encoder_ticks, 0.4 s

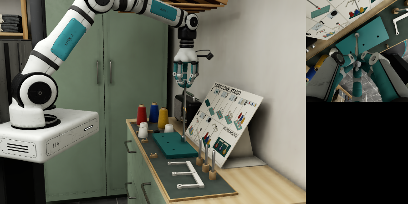R joints -54 30 74 0 76 -161, 423 496 284, 0 0 -100, -82 -57 0, 15, tips 0 -15 148, 14 -5 148, 9 13 148, -9 13 148, -16 -4 147. Torso joints 661. Base. Camera 691 -740 463, -31 93 -20, 95 32 1
1437,2387,2890,2049,2912,217,15,0,-15,148,14,-5,148,9,13,148,-9,13,148,-16,-4,147,661,0,0,2048

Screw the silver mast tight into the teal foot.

1436,2389,2888,2048,2915,694,0,0,3,137,-7,3,132,-5,-5,133,3,-6,133,6,1,133,661,0,0,2048
